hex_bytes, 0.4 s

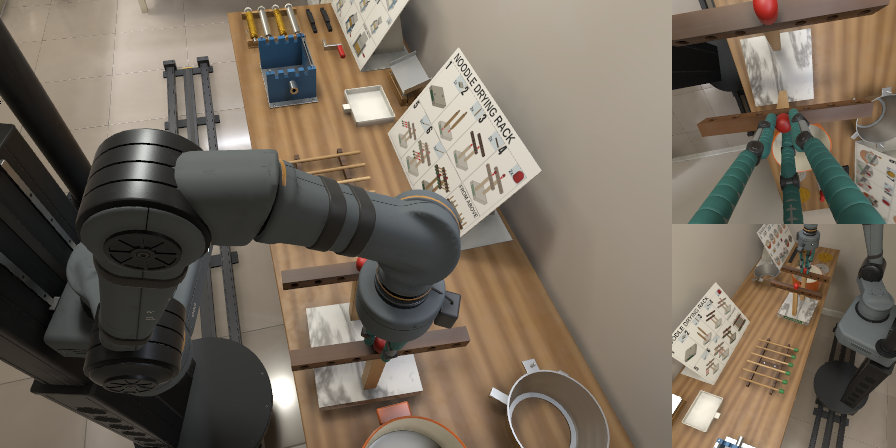R 92 645 238, 1 100 2, 72 -2 70, 24. Base. Camera 900, 3 82 58, 100 -3 0

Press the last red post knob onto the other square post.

8057FD80080F7F1800A3B800800800
